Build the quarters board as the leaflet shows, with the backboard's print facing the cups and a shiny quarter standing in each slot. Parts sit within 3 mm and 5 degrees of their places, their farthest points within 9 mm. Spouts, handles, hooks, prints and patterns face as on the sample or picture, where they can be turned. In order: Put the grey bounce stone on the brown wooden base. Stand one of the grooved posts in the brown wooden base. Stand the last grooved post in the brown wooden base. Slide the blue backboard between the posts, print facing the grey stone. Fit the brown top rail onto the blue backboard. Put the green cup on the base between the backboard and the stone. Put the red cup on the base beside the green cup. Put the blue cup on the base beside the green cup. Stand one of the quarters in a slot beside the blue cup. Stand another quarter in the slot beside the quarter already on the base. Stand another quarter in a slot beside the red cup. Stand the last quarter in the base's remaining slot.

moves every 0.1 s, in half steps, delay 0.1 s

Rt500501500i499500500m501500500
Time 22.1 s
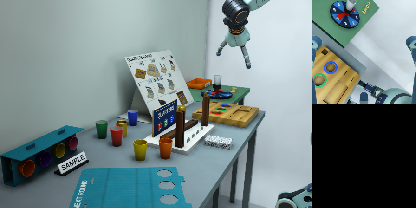C515 R586531578528565570596489472142t500418647i571541647m429541647e645447536

R495502493501506508500t500512500i490494500m510494500
R487506480501516520500
R482508473500520528500t500511500i491495500m509495500
R480510471499522530500t500507499i491495499m509495499
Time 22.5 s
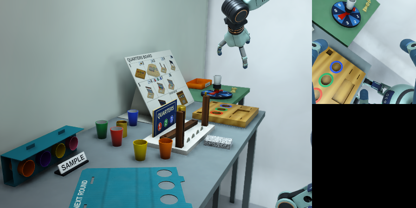C515 R585532575526568569594499465126t500429647i562535647m438535647e644447535

R482510471499524530500t500506500i491495500m509495500
R482512469500526528500t500505500i491495500m509495500
R482512469498526528500t500506500i490494500m510494500
R482512469498526528500t500507500i490494500m510494500
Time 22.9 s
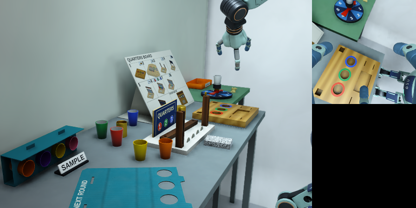C515 R580535567523574564582521446104t500437647i551529647m449529647e642448534

R482512469498526528500t500508500
R483514467498526526500t500508500
R483514467498526526500t500508500i498499500m502499500
R485514467498528526500t500498500i496498500m504498500
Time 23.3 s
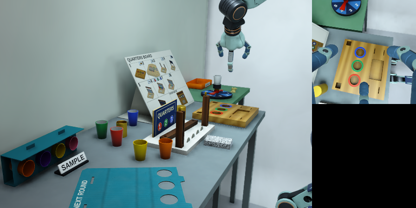C515 R576537561520578559567534433088t500445647i544525647m456525647e641448534

R485514465496528526500t500506500i486492498m514492498
R485514465496528526500t500503500i500500499m500500499
R485514467496528524500i503502500m497502500
R485514465496530524500
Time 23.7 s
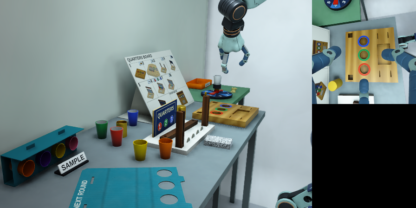C515 R573540554516583554543543421075t500450647i537521646m463521646e640449533

R485514463497530522500
R485514463495530521500
R485514463495532521500
R487514466495532521500
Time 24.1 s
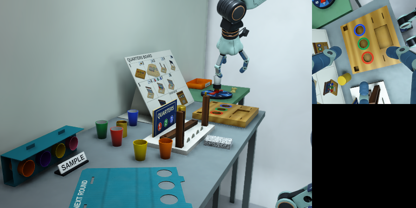C515 R569543545514587548516546413083t500450647i543525647m457525647e637450531

R489516466495530519500
R489516464495530519500
R488514462495532519500
R488514462493534519500
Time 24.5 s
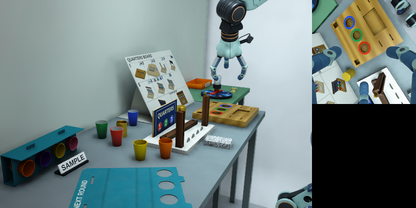C515 R567547537511590542488543411083t500450647i543525647m457525647e635451530

R489516464493534517500
R489516464493532517500
R490514462493532517500
R492514462494534515500
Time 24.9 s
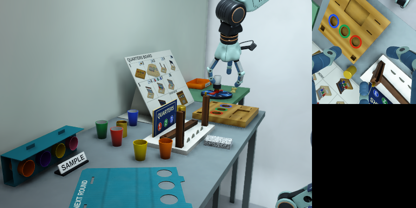C515 R564550529509593536460536416083t500450647i543525647m457525647e633452528

R492516462494534515500
R490516462494534515500
R492514460492534513500
R492514460492534513500
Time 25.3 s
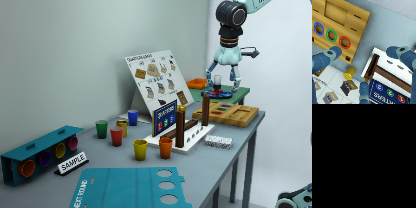C515 R562554520507595529436527428083t500450647i543525647m457525647e631453527

R492516462494536513500
R492516460492536511500
R494514461492534511500
R494514461492536511500
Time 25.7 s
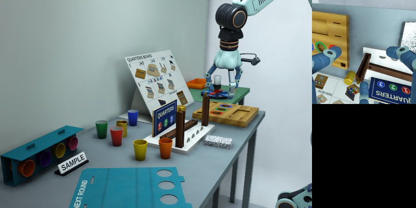C515 R560557512505597523417517446083t500450647i543525647m457525647e629454525

R494516461493536509500
R494516463493536509500
R494516463493536509500
R496514461491536509500
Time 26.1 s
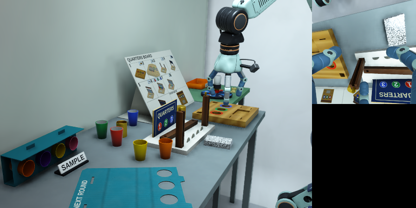C515 R559560503504598517405508471083t500450647i543525647m457525647e627455522

R496514459491536507500
R496516461491536507500
R496516461491536507500
R496514461491536505500
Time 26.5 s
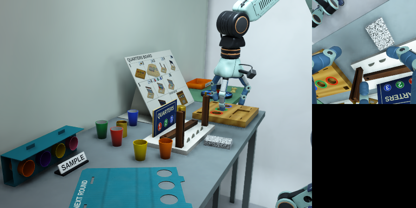C515 R557564493502600509400502501083t500450647i543525647m457525647e624457520

R498514459491536505500
R498516459491536505500
R498516461491538503500
R498514461491538503500
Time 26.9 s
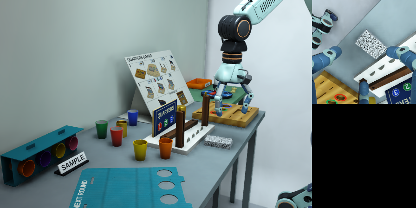C515 R557567485501600503403500525083t500450647i543525647m457525647e623458518

R498512471494528501500
hold
R498500498
hold
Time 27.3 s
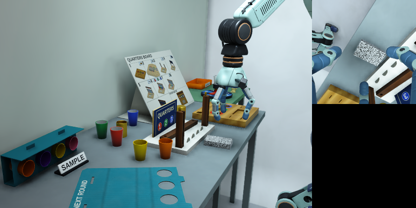C515 R557569480500600500408500540083t500450647i543525647m457525647e621460516

hold
R499518508
R493546519500498500500
R490564525
R490568525500496502500
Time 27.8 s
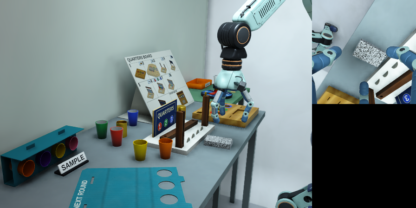C515 R556573482500600500408500539083t500450647i543525647m457525647e619461516

R493564519
R497556510
R499540504
hold
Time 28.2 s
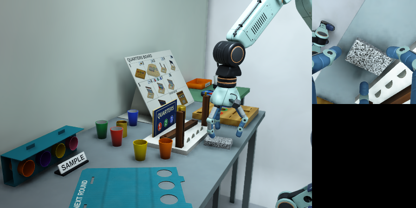C515 R554587486500600500407500538083t500450647i543525647m457525647e613467515

R500502502
hold
hold
R500510500
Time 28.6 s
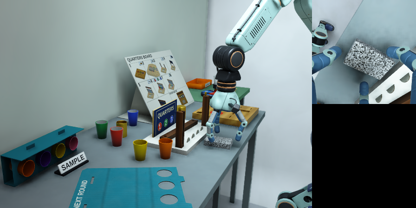C515 R554589487499600500407500538083t500450647i543525647m457525647e612467515

R500526500t500501500i499499500m501499500
R498526500t500505500i496497500m504497500
R498514500
Rt500505500i496497500m504498500
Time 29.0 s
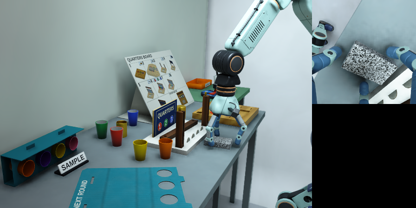C515 R554593487499600500407500538081t500451647i542524647m458524647e610469514

Rt500505500i496498500m504498500
Rt500505500i495498500m504498500
Rt500505500i495498500m504498500
Rt500506500i496498500m504497500
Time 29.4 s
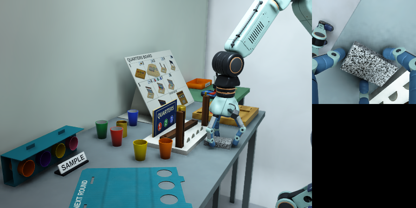C515 R554593487499600500407499538069t500458647i537521647m463521647e610470514

Rt500506500i496497500m504497500
Rt500501500i496497500m505497500
Ri495497500m505498500
Rt500502500i499500500m501500500
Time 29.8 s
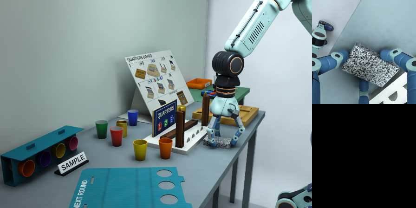C515 R554593487499600500407499538059t500463647i533519647m467519647e610470514

Rt500509498i491495498m509496498
Rt500515496i484491495m516491495
Rt500517495i479488492m521488492
Rt500515495
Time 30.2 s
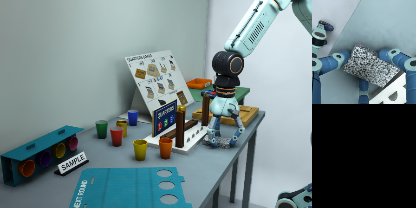C515 R554594487499600500407499538054t500467646i531517647m469517647e610470514

Ri479491492m520491492
hold
R500498500
Rt500512496m521492493
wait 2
R500496500
Ri478492492m521493493
hold
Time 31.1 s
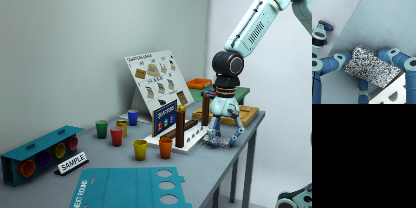C515 R554593487499600500407499538052t500468646i531516646m469516646e610470514

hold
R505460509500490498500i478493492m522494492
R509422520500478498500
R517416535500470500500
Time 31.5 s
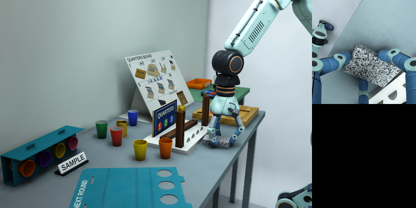C515 R554591487500600500406500535052t500469646i531517646m469516646e612468515

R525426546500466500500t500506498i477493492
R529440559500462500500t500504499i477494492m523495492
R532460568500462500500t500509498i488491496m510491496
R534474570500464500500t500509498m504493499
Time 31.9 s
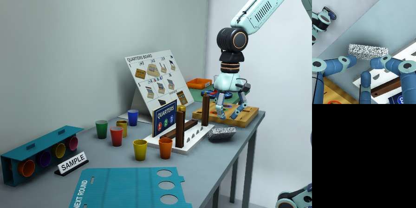C515 R559574497500600500401500510020t500478643i512511640m488512640e623458523

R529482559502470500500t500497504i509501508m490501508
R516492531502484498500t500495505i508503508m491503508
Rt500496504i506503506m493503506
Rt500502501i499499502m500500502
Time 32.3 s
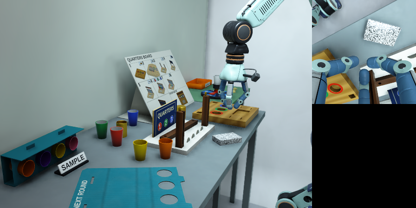C515 R565570508499600500401499490020t500480645i514508645m485509645e630453528

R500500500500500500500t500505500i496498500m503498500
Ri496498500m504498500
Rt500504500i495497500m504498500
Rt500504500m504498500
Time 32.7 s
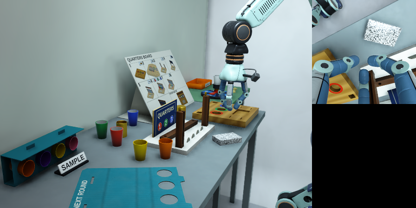C515 R565570508500600500401500490017t500483646i513508647m485508646e630453528

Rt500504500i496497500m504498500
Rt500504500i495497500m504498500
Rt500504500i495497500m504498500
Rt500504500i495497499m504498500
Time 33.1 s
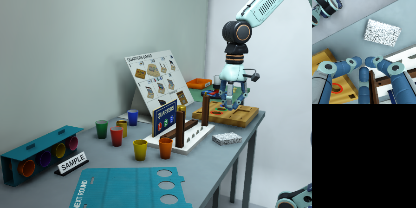C515 R565570508500600500401500490007t500488646i509505647m489506646e630453528

Rt500504500i496498499m504498500
R500498500t500494500i508505499m495503500
R500490500t500488499i518511499m484509499
R500482498500498500500t500475501i526515500m476514500
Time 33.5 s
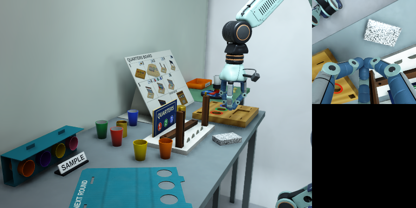C515 R565570508500600500401500490002t500490647i507504647m492505647e630453528

R501480496500496500500t500466501i528516501m472516501
R499482494500494500500i523513500m477513500
R498488490500494500500t500483499
R496498485500494500500
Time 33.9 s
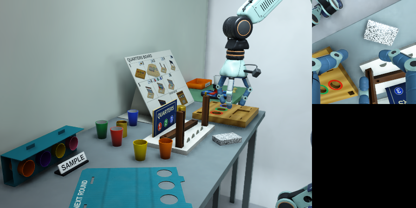C515 R565566508500600500401500487067t500457648i535520647m465520647e632452528

R496508483500494500500
R496514483500494500500
R498516486500494500500
R498516488500494500500
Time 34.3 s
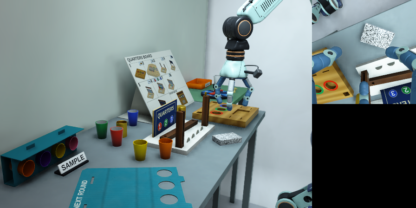C515 R564567504500600500402500483082t500451647i542524646m458524646e631453527

R498518488500494500500
R498520488500494500500
R498518490500494500500
R500518490500494500500
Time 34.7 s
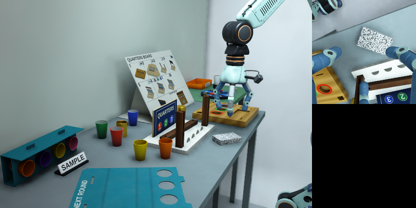C515 R564571501500600500402500478082t500451647i542524646m458524646e628455525

R500520490500494500500
R500520490500494500500
R497520491500494500500
R497520491500494500500
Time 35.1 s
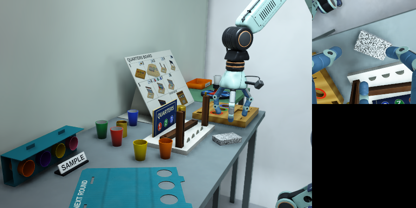C515 R563575499500600500404500474082t500451647i542524646m458524646e625456524

R499520492500494500500
R499520494
R499520494500496500500
R499520494500494500500
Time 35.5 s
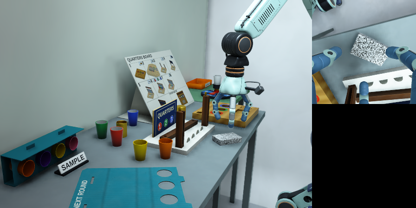C515 R563580498500600500405500470082t500451647i542524646m458524646e622458522

R499520496500494500500
R501522496500494500500
R501522496500494500500
R500522498500494500500
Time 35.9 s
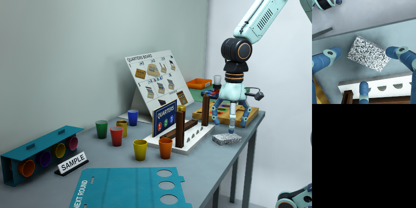C515 R563584496500600501406500466082t500451647i542524646m458524646e620460521

R500522498
R498520500
R498512500
hold
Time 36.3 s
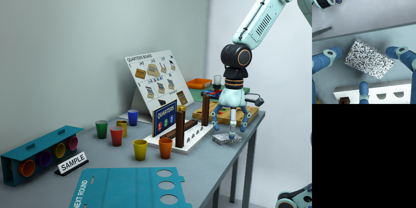C515 R563589496500600501407501463082t500451647i542524646m458524646e617463520

hold
hold
R502514500498498502500
R504528501t500505500i496498500m504498500
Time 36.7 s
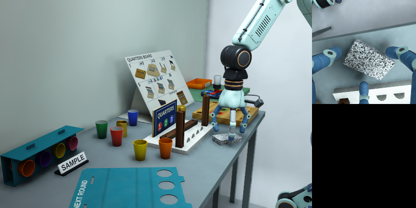C515 R563590496500600500407500463082t500451647i542524646m458524646e617463520

R502522500
Rt500505500i496498500m504498500
Rt500505500i496498500m504498500
Rt500505500i496498500m504498500
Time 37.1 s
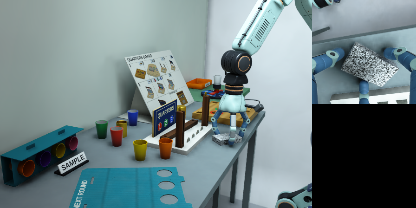C515 R563593496500600500407499463072t500456647i538522646m462522646e615464519

Rt500505500i496498500m504497500
Rt500505500i496497500m504497500
Rt500505500i496497500m504498500
Rt500505500i496497500m504498500
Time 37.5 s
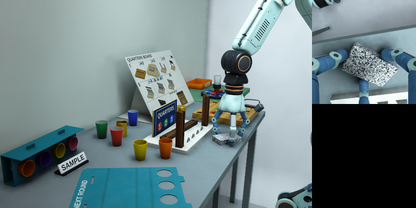C515 R563593496500600500407499463063t500462647i534520646m466520647e615464520

Rt500500499i496498500m504498500
Rt500501500i499500500m501500500
Rt500508498i490495497m510494497
Rt500517495i481489493m519489493
Rt500521493i474486489m526485489
Rm525487490
